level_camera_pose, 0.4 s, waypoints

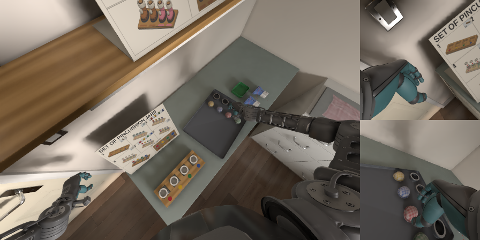R 377 803 376, 0 100 1, -9 -1 100, 50, tips 15 14 124, 23 79 125, 7 79 125, -10 40 66. L -450 662 -69, -2 100 0, 58 1 -82, 29, tips 15 -25 124, 24 -69 125, 6 -69 126, -10 -40 66. Base. Head -19 69. Camera 871, 0 93 36, 100 0 0
R594701344500600501491499600050t500500500i500500500m500500500r500500500 L388666233498600500558501418029t500500500i500500500m500500500r500500500 B500500500 E500500

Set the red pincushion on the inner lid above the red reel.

R594711344500600501491499600050t500500501m500501500 Li500500501
